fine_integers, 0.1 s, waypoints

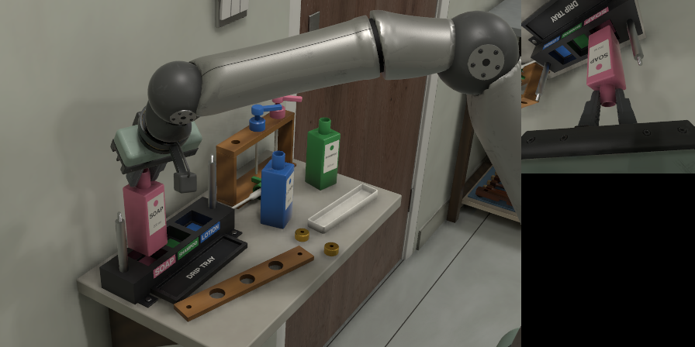R 631 232 183, 54 -23 -81, 39 92 0, 21. Camera -46 937 742, 48 -72 -50, -83 -56 2
63056,23247,18307,5040,24735,-1642,2134

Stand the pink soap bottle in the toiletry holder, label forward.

63015,23231,18045,5178,24715,-1679,1474
